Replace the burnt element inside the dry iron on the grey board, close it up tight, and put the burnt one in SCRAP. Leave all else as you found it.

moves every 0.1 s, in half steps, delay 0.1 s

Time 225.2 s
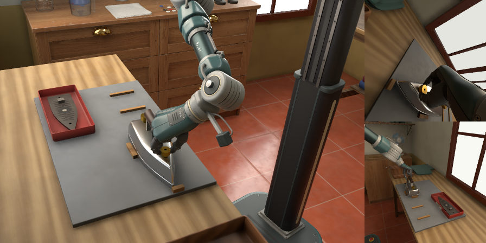C534 R499641433492593537402500479009t515531624i515564625m507545562r490543556l478542551e513567498

hold
R503498500500506500500
hold
hold
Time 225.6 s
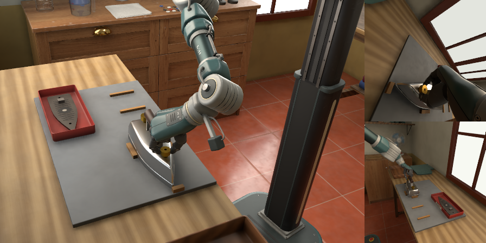C534 R499641433496593537401500488009t515531624i515564625m507545562r490543556l478542551e515567496

hold
hold
hold
hold
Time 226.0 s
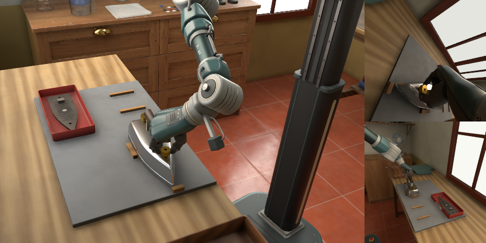C534 R499641433496593537401500488009t515531624i515564625m507545562r490543556l478542551e515567496

R503496500t502516495i503485495
Rt499500500i500499500
Rt500499500i500501500
R503498500t500499500i500501500
Rt500498500i500501500
Rt500498500i500502500
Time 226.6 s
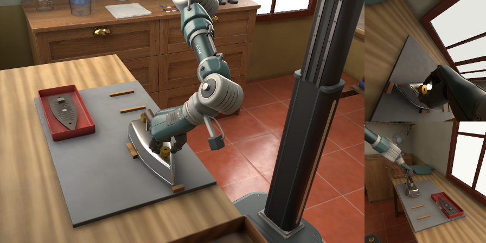C534 R499640433496593537401500488013t515528624i515567625m507545562r490543556l478542551e515567496

Rt500496500i500503500
hold
Rt500497500i500501500m500499505r500499504l500500502
Rm500499506l501498505
Rm500500506r500497504l501497504
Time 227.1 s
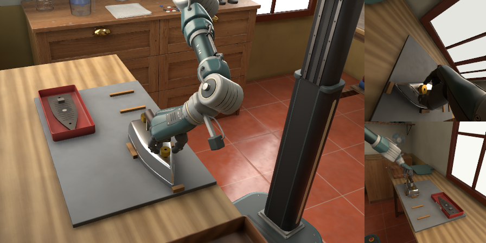C534 R499640433496593537401500488018t515525624i515570625m507544565r490542558l478542552e515567496

Rm500500506r500499505l501498504
R503498500501494502500t501497500i500503500m500499505r500499505l500500503
R504498502501484502500r500500504e486494508
R504498502500466500500t500498500i500502500m500500502l500500502
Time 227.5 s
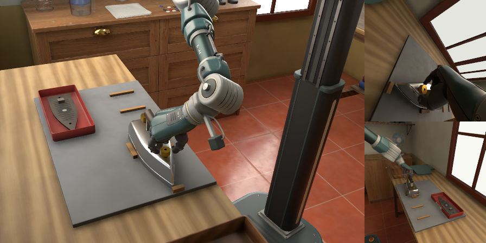C534 R499640433494593537401500485020t515523624i515571625m507543572r490540564l478540558e514567497

R504498502500446500500r500500501
R505498504498428501500
R506498505498416501500e442474563
R508498507499412498500e441464561
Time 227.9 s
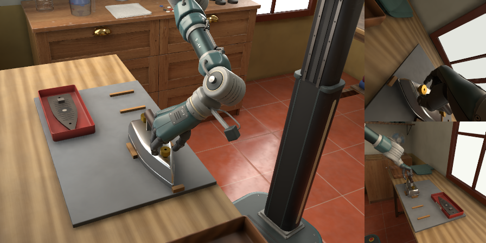C534 R499640433479593532416499446022t515522624i515572626m507544574r490540566l478539559e504564507

R506498505499418498500e449462555
R505500504500434500500
R504500502500454500500
R504500499500474500500
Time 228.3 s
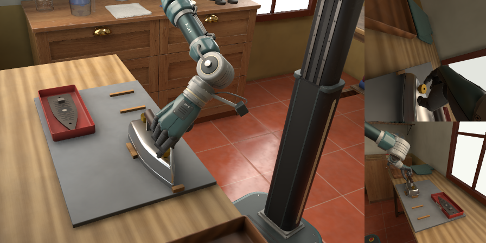C534 R499640433466593517455500411022t515522624i515572626m507544574r490540566l478539559e496558516

R503500500499488498500
hold
R502498499
hold
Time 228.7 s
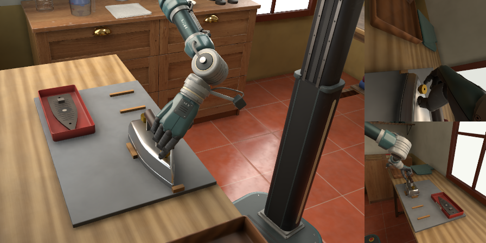C534 R500640433465593514463500407022t515522624i515572626m507544574r490540566l478539559e495557518

hold
hold
R503500500501504502500
R502502499t500503500i500497500
R502502499500502500500t500508500i500491500
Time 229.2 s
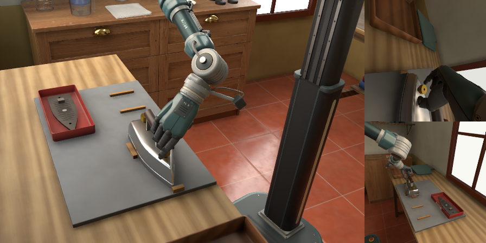C534 R499640433465593514461500408022t515522624i515572626m507544574r490540566l478539559e495557517

Rt500512500i500488500
Rt500511500i501488500
Rt501502499i501495498l501500500
Rt502515494i503482493m500500498r500500498l501500499
